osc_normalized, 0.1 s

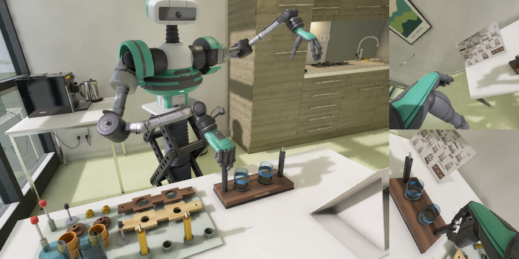R 473 -112 885, 2 -2 -100, 100 9 1, 9, tips 17 30 124, 15 64 125, 7 45 69, -10 42 62, -22 41 56. L 410 489 1205, 0 0 -100, -100 1 0, 96, tips 15 12 123, 21 -106 124, 4 -106 125, -13 -107 122, -28 -104 102. Base. Camera 952 -597 1309, -74 55 -38, 62 79 -5

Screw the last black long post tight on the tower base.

[0.000, 0.000, 0.000, 0.000, 0.000, 0.000, 0.71, -0.015, -0.003, 0.001, 0.014, 0.003, 0.001, 0.000, 0.000, 0.000, 0.000, 0.000, 0.000, 0.000, 0.000, 0.000, 0.000, 0.000, 0.000, 0.000, 0.000, 0.000, -1.00, 0.000, 0.000, 0.000, 0.000, 0.000, 0.000, 0.000, 0.000, 0.000, 0.000, 0.000, 0.000, 0.000, 0.000, 0.000, 0.000, 0.000, 0.000]
